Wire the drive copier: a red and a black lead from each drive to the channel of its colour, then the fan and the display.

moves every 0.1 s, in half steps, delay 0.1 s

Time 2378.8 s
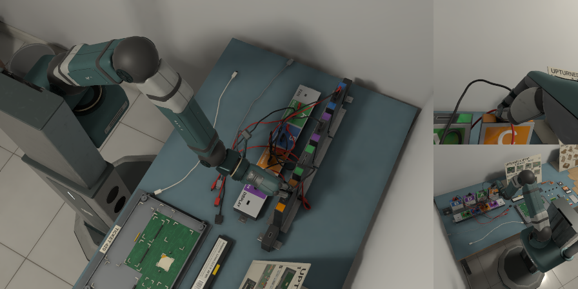C563 R526815372569572503547458423000t515539625i517550625m506544565e441712407

Rt500510497i501492497m500500501
R495492504t500511497i501490497m500500499
R488480507t500510497i501491497m500500498
R479466512t500507498i501493498m500500499
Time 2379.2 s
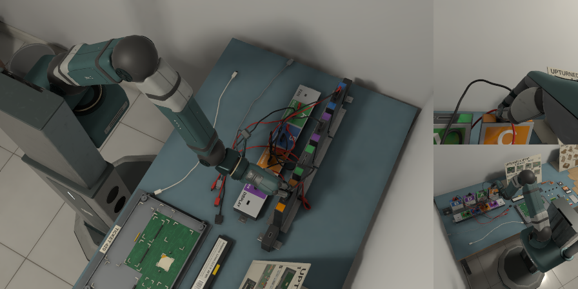C563 R525814372569572503547458423000t515539625i517549625m506544565e439710408

R470460517t501508498i501494498
R468462518m500500501
R471468518i501494498m500500501
R482480512i501493498
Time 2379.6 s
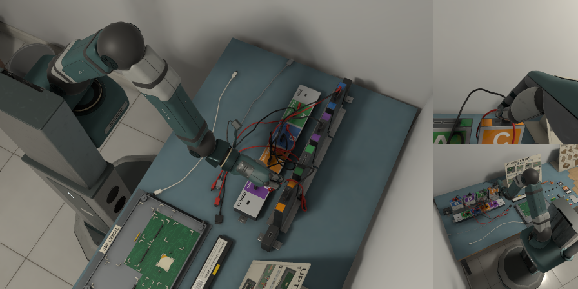C563 R519806376570572503547458423000t515539625i517550625m506544565e433702411

R492492506t501509497
hold
Ri501492497
Rt501509497
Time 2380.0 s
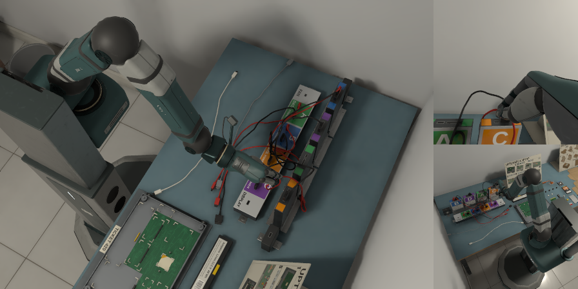C563 R518805377569572503548458423000t515540625i517550625m506544566e432701412

Rm500500499
hold
Rt501510497i501491497
Rm500500499
